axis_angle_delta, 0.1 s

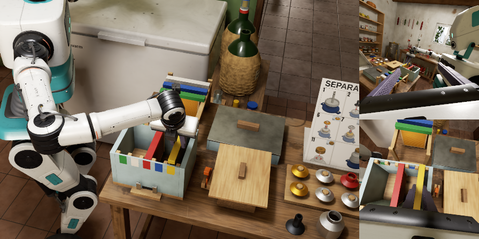R 460 -405 944, 18 38 -91, 91 -42 0, 21. L 360 232 1215, -5 -100 -7, -92 1 40, 128. Base. Camera 278 -1282 1822, 15 74 -66, 98 -17 3

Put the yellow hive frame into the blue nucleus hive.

right position: 0.0 0.0 -1.1; rotation: 0.00 0.00 1.00 0.5; gripper: 0.0
left position: 0.0 0.0 0.0
base: 0.0 0.0 0.0
